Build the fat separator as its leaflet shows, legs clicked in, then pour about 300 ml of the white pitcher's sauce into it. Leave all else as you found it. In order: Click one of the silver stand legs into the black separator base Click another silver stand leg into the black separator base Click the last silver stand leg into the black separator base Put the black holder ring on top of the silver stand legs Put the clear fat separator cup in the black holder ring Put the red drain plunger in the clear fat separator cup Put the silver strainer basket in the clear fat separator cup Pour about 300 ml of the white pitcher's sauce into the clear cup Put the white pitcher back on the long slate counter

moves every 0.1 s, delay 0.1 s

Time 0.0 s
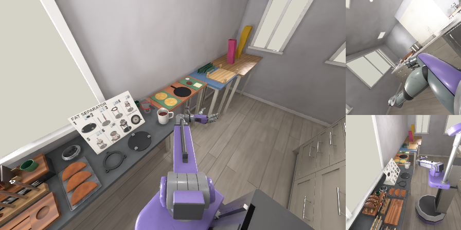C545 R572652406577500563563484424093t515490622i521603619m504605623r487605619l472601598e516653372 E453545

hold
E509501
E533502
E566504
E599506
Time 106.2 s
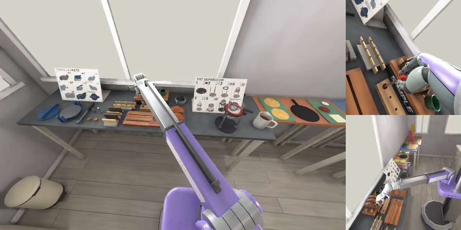C549 R434659439500600500456500590009t515535622i524560622m507559623r491531578l481532571e463610394 E505548

Rt500499500i500499500m499500500
Rm500501500
Ri500498499
Ri500496499
Ri500497499
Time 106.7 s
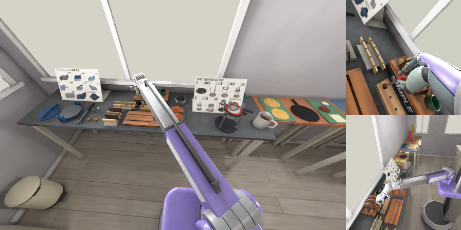C549 R434659439500600500456500590008t515534622i524556621m507559623r491531578l481532571e463610394 E505548

Ri500502501
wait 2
Ri500498500
Ri500496499
Ri500495499
Ri500496499
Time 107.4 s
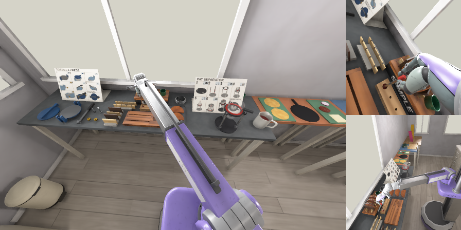C549 R434659439500600500456500590008t515534622i524556621m507559623r491531578l481532571e463610394 E505548

Rt500503499i499500500m500498499
Rt500506499i499499500m499497499r500499497l501500498
Rt500506498r500499496l502500497
Rr500499496l502499496
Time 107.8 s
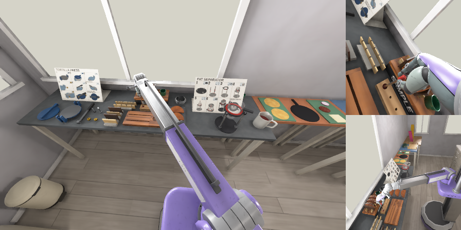C549 R434659439500600500456500590006t515536622i523555621m506558623r491531577l482532569e463610394 E505548

Ri500498499m500497499r500499496l501499497
Ri500497499r500499496l501500497
Rr500499496l501500497
R501497499t501505499m500497499r500499496
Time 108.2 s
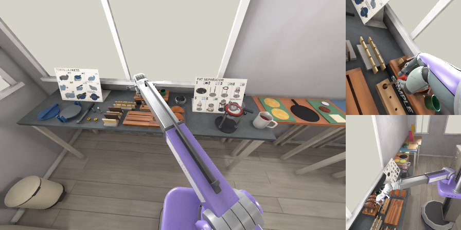C549 R434659439500600500456500590006t515536622i524555621m506558623r491530573l483531564e463610394 E505548

R501494499l501500498
R501491499
R501490498r500500497
R501490498
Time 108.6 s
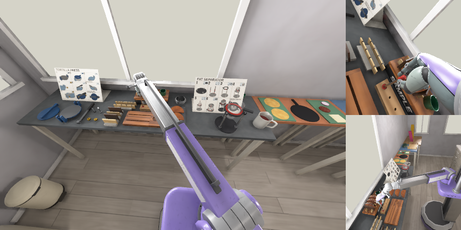C549 R434657439500600500456500590005t515536622i524555621m506558623r492529570l483531562e463608394 E505548

R501489499t500505498
R501489499r500500498l501500500
Rt500506498m500496498
R501496499t500507498i499497499r500500497l501500499
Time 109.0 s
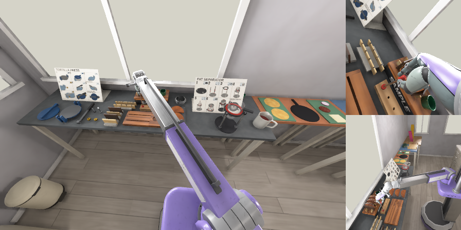C549 R434653439500600499456500590005t515536622i524555621m506558623r492529569l483531561e463606394 E505548

hold
Rr500500497l501500499
Rr500500497l501500499
R501493499
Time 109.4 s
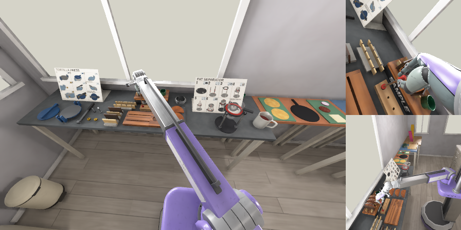C549 R434653439500600499456500590005t515536622i523554621m506558623r492529567l483531560e463606394 E505548

R501485499
R503478498
R506475497500501500500
R516472495500502500500
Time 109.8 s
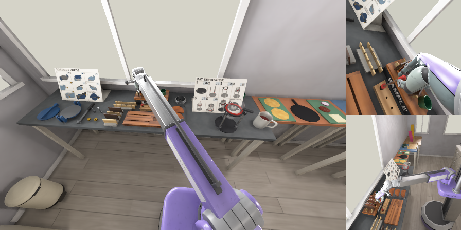C549 R435646439500600500456500590005t515536622i523554621m506558623r492529567l483531559e464599394 E505548

R529469492500502500500
R541469489500503500500
R548470487500504500500
R552474486500505500500
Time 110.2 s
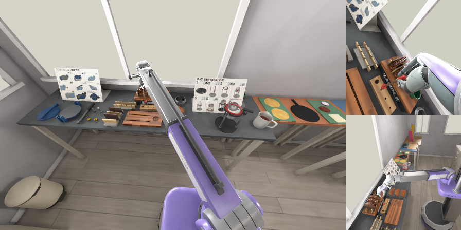C549 R450635436500600500460500592005t515536622i523554621m506558623r492529567l483531559e476590390 E505548

R553476485500505500500
R553478485500505499500
R555479485500506499500
R554480485499506499500
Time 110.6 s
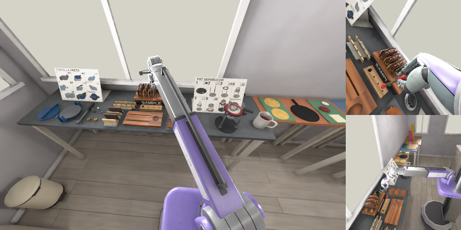C549 R471626430500600500467500594005t515536622i523554621m506558623r492529567l483531559e494583383 E505548

R555481485499506500500
R555481485500506500500
R555482485500507500500
R555482485500507499500
